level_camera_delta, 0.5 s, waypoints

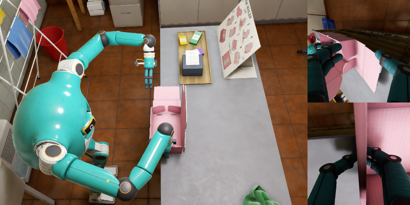R -32 1355 581, -1 100 1, 3 -1 100, 4, tips 0 -7 144, 12 13 146, -12 13 146. L -117 1277 949, -5 71 -71, 4 71 71, 66, tips 0 42 146, 12 -41 147, -12 -41 146. Base. Camera 1386, -6 84 54, 100 7 0

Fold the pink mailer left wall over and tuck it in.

R500500500500500500496t500519489i500486494m500484493 L561551562500500500462t500481500i500519500m500519500 B500500500
